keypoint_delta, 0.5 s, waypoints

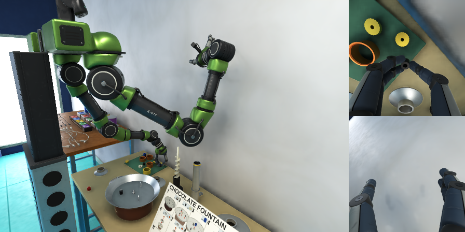R 132 -50 1009, -3 -29 96, 63 -75 -21, 126, tips 0 -75 146, 12 74 147, -12 74 147. L -87 766 1320, 0 100 0, 98 0 -19, 6, tips 0 12 145, 12 -12 146, -12 -12 146. Base. Camera 810, 1 28 96, 100 -2 0

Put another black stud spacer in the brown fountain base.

Ri500500500m500500500 L500497500494500501506500499t500492497i500508497m500506498 B500500500
